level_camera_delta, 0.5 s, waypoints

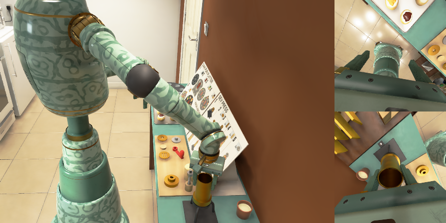R 163 725 738, 0 100 0, -95 0 31, 55. L -115 738 1354, 0 100 0, 52 0 -86, 110. Base. Camera 881, 2 51 86, 100 -4 0

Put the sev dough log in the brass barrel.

R500499501500502500511 L499500500500500500500 B500500500
